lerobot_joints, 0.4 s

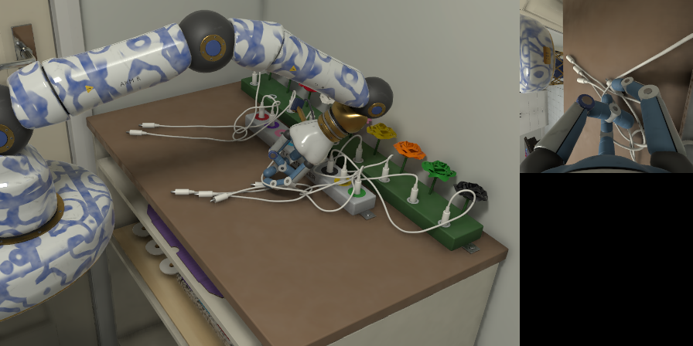R joints 9 69 -10 51 23 105 15, 522 -37 885, -59 41 -70, 57 -39 -72, 26, tips 0 29 102, 16 9 147, -14 9 146. Torso joints 540. Base. Camera -67 -922 1585, 45 70 -55, 85 -52 4
{"j1.pos": 8.7, "j2.pos": 69.0, "j3.pos": -10.0, "j4.pos": 51.1, "j5.pos": 23.4, "j6.pos": 104.9, "j7.pos": 15.1, "grip.pos": 18, "thumb_x.pos": 0.0, "thumb_y.pos": 28.5, "thumb_z.pos": 102.3, "index_x.pos": 16.0, "index_y.pos": 8.5, "index_z.pos": 146.8, "middle_x.pos": -13.8, "middle_y.pos": 9.2, "middle_z.pos": 146.0, "t1.pos": 539.7, "forward.pos": 0.0, "left.pos": 0.0, "turn_left.pos": 0.0}

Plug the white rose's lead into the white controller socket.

{"j1.pos": 8.5, "j2.pos": 70.4, "j3.pos": -9.8, "j4.pos": 50.6, "j5.pos": 23.5, "j6.pos": 103.9, "j7.pos": 15.2, "grip.pos": 18, "thumb_x.pos": 0.0, "thumb_y.pos": 28.3, "thumb_z.pos": 101.9, "index_x.pos": 15.0, "index_y.pos": 8.1, "index_z.pos": 145.9, "middle_x.pos": -14.8, "middle_y.pos": 8.9, "middle_z.pos": 146.3, "t1.pos": 539.7, "forward.pos": 0.0, "left.pos": 0.0, "turn_left.pos": 0.0}
